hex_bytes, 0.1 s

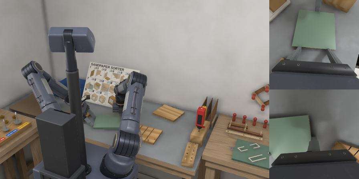R -85 997 1601, 1 100 0, 100 -1 -3, 0. L -276 999 1608, 61 79 -2, -2 0 -100, 90. Base. Camera 1019, 0 43 90, 100 0 0

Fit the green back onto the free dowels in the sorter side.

8017E7778800800800FF77F47FE7F98008008002F0800800800
